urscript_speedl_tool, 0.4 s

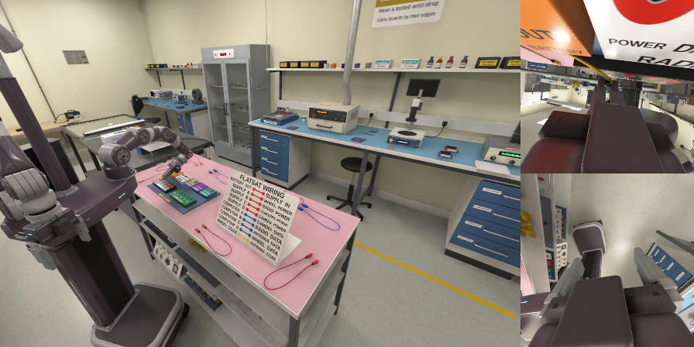R -572 476 449, 0 100 0, -23 0 -97, 94. L -687 710 1312, -67 56 -49, 59 -1 -81, 11. Base. Camera 773, -2 47 88, 100 3 0

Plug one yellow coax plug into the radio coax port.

speedl(in_tool([0.003, 0.000, 0.001, 0.00, 0.00, 0.00]), a=5) # right
rq_move(0) # right
speedl(in_tool([0.001, 0.003, -0.002, 0.00, 0.00, 0.00]), a=5) # left
rq_move(254) # left
set_base([0.059, -0.011, -0.333])
